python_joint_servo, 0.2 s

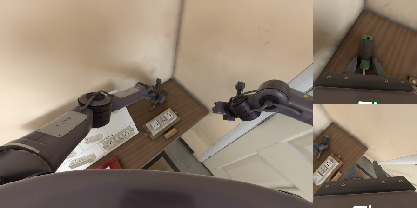R joints 70 71 -88 123 -60 -38 137, 469 -274 225, 48 -6 -88, -10 -99 1, 50. L joints 58 1 -100 28 -23 -6 -92, 672 19 16, 49 -24 -84, -45 -89 0, 45. Torso joints 923. Base. Head 4 57. Camera 127 2 771, 55 4 -84, 7 -100 0
right.servo_j([1.219, 1.242, -1.528, 2.148, -1.046, -0.661, 2.396])
right.gripper.move(0.050)
left.servo_j([1.013, 0.013, -1.751, 0.494, -0.410, -0.112, -1.600])
left.gripper.move(0.045)
torso.move(0.923)
base.move(0.000, 0.000, 0.000)
head.move(0.070, 0.987)

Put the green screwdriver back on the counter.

right.servo_j([1.219, 1.240, -1.528, 2.147, -1.047, -0.661, 2.396])
left.servo_j([1.012, 0.011, -1.752, 0.487, -0.409, -0.109, -1.601])
left.gripper.move(0.050)
